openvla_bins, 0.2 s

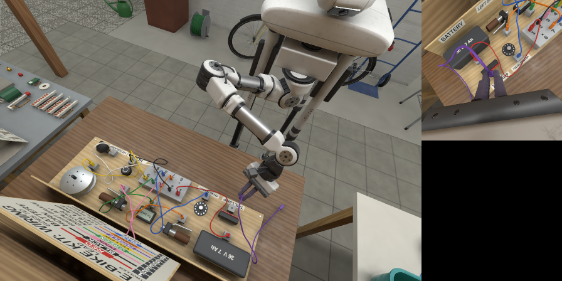R 117 197 689, -52 71 48, -60 -70 39, 11. Base. Camera 1658, 9 -56 -83

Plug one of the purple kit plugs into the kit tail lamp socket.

121 149 160 125 126 130 0 128 128 128
